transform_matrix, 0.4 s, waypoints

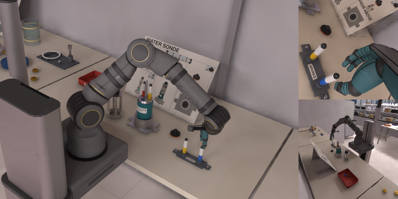R 350 -315 109, 0 0 -100, 88 47 0, 31, tips 12 17 104, 20 61 105, 5 61 105. Base. Camera -592 -670 889, 71 46 -53, 58 -81 7
matrix: -0.469 0.883 -0.001 0.350 0.883 0.469 -0.001 -0.315 0.000 -0.001 -1.000 0.109; gripper: 0.031; thumb: 0.012 0.017 0.104; index: 0.020 0.061 0.105; middle: 0.005 0.061 0.105
base: 0.000 0.000 0.000

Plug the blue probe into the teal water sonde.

matrix: -0.466 0.885 -0.001 0.351 0.885 0.466 -0.002 -0.315 -0.001 -0.002 -1.000 0.108; gripper: 0.032; middle: 0.005 0.062 0.105
